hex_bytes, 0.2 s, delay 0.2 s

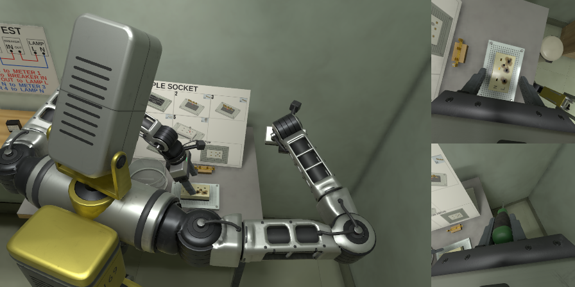R 268 669 745, 23 77 60, 97 -14 -19, 29. L -8 845 717, 42 91 -1, -1 0 -100, 72. Base. Camera 925, 6 68 73, 100 -8 0

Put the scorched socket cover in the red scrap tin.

800800800800800800FFF7E87FA8B87FA7FF80D582800800800
